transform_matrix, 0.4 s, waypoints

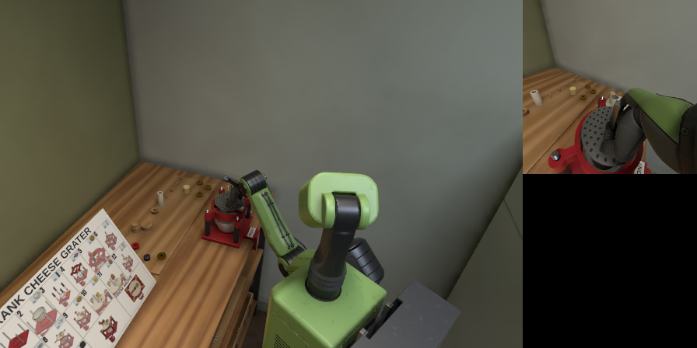R 637 -270 992, 32 27 -91, 63 -78 -1, 7, tips 18 32 107, 18 64 108, 6 45 63, -10 43 56. Base. Camera -174 442 1849, 57 -61 -56, -69 -72 9
matrix: 0.714 0.625 0.315 0.637 0.566 -0.780 0.267 -0.270 0.413 -0.012 -0.911 0.992; gripper: 0.007; thumb: 0.018 0.032 0.107; index: 0.018 0.064 0.108; middle: 0.006 0.045 0.063; ring: -0.010 0.043 0.056
base: 0.000 0.000 0.000

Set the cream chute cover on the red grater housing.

matrix: 0.713 0.625 0.316 0.637 0.565 -0.780 0.268 -0.270 0.414 -0.012 -0.910 0.969; gripper: 0.000; thumb: 0.020 0.044 0.101; index: 0.020 0.053 0.103
